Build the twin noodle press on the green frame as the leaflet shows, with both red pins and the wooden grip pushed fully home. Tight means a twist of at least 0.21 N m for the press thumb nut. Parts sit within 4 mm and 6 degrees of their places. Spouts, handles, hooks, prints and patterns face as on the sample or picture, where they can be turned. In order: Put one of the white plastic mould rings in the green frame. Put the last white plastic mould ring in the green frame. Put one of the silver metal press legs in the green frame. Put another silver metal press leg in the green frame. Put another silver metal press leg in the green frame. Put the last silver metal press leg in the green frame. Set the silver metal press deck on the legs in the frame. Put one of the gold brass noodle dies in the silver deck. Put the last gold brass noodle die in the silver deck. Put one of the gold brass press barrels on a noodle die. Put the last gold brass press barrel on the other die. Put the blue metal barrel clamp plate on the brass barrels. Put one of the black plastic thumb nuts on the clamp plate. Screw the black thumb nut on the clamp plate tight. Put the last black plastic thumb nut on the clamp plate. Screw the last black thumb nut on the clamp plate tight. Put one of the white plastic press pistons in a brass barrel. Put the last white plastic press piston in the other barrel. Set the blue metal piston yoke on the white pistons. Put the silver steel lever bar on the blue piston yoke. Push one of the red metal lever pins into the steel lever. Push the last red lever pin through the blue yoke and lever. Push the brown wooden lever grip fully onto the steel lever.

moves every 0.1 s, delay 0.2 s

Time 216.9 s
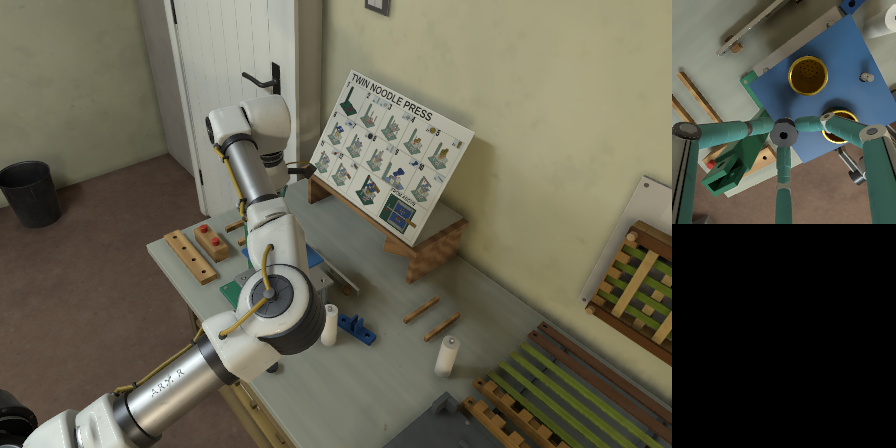C539 R475674456496599515460512409024t500482698i515510699m483509699e493623356

R499506500
R498506500e501502500
R499507500
R499506500
hold
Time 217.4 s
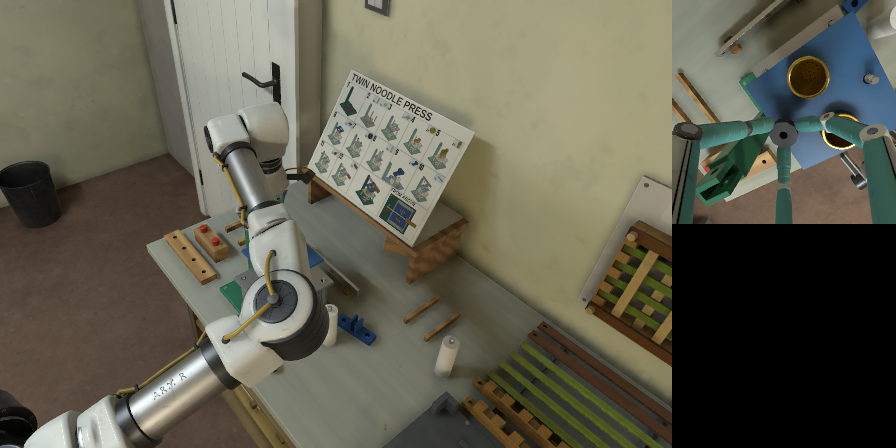C539 R475676456496599515460513409024t500482699i516510699m483509699e493624356

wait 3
Rt500505498i491495497m509496497
Rt500501500i500500501m500500501
Rt500499500i501500500m499500500
Rt500498500i501501500m499501500
Rt500498499i502501499m499501499
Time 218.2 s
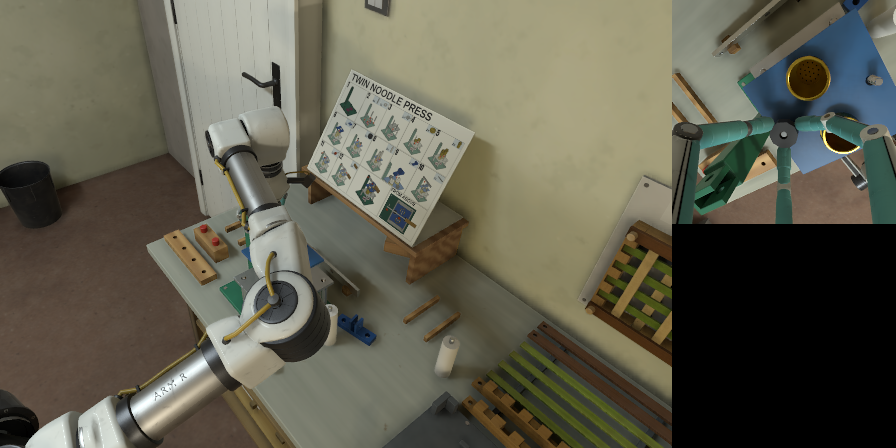C539 R475678456496599515460513409029t500480699i517511699m481511699e494624356

Rt500497500m498501500
Rt500495500i504502500m496502500
Rt500495501i504502501
hold
hold
Ri501500500
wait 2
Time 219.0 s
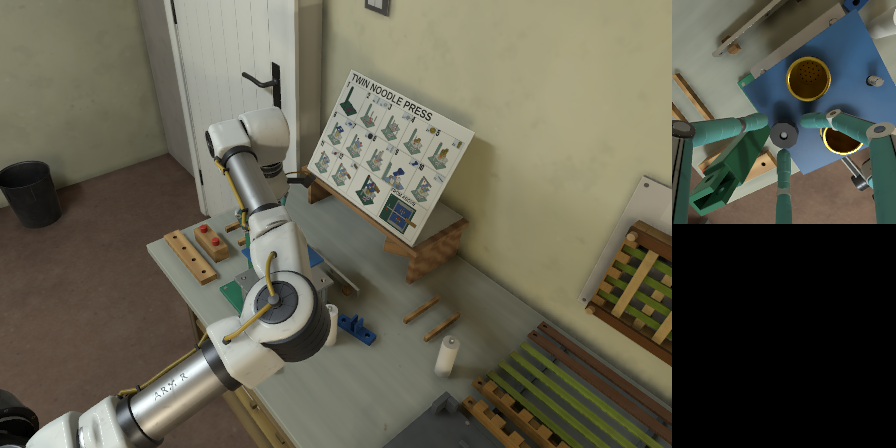C539 R475678456496599515460513409040t500474700i522513700m477513699e494624356

R498492499t500506500i495497500m504498500
R498486499t500511500i490494500m509495500
R498486500498500499500t500512500i490494500m510495501
R498490501496500499500t500505500i495497500m510495500
R498495502495500499500t500505500i501500499m504497500
R498498501495500500500t500503499i496498498m503498498
R498498501495500500500t500511496i485491494m512493495
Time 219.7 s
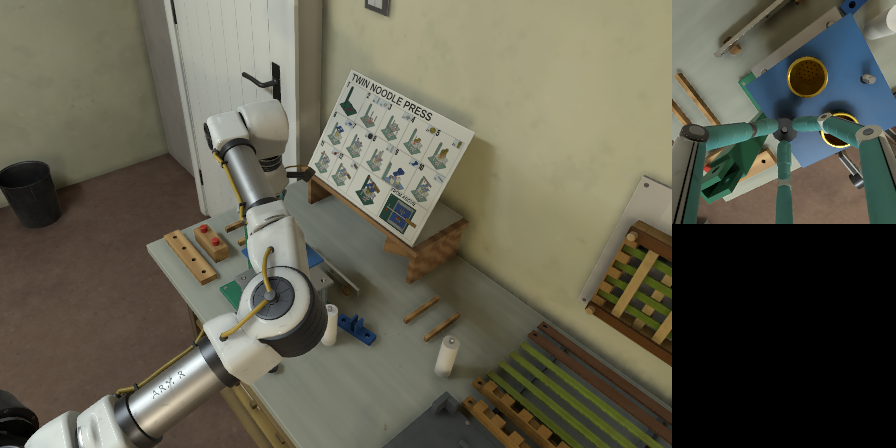C539 R475675456497599513460511409016t500486700i514508700m489507700e491622358

R498498500495500500500t500519492i473485489m523487489
R498498501495500499500t500498501i503502502m497502502
R498499501495500499500i504503502m496502502
R498502501496500499500t500499501i500500501m500500501
R498506500t500501500i498499500m502499500
